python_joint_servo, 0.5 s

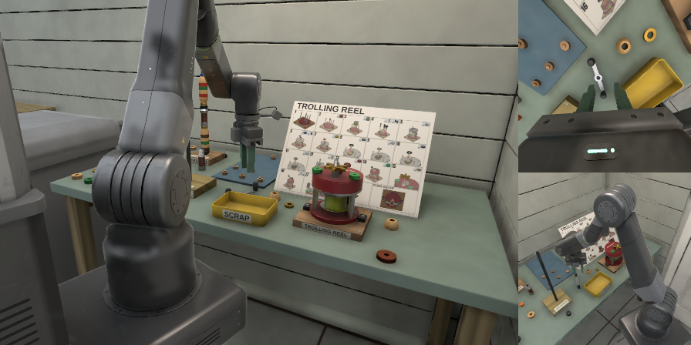R joints -32 36 92 0 52 56, 492 192 96, 0 -1 -100, -40 -92 0, 35. Torso joints 362. Base. Camera -208 -483 417, 70 63 -33, 67 -74 2
arm.servo_j([-0.559, 0.634, 1.600, -0.006, 0.910, 0.974])
arm.gripper.move(0.035)
torso.move(0.362)
base.move(0.000, 0.000, 0.000)

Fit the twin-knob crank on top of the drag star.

arm.servo_j([-0.596, 0.694, 1.593, -0.005, 0.859, 0.834])
